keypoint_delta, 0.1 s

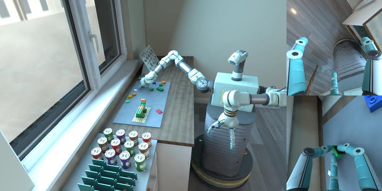R -68 803 1551, -34 60 72, 24 80 -55, 19, tips 0 -16 145, 16 9 146, -16 8 146. L 396 712 713, 0 100 0, -90 0 45, 142, tips 0 82 147, 71 -41 147, -71 -41 147. Base. Camera 841, -4 51 86, 100 7 0

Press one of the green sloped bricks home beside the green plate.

R500503500503512491496487508t500501500i488497495m514498494 L500500500 B500500500
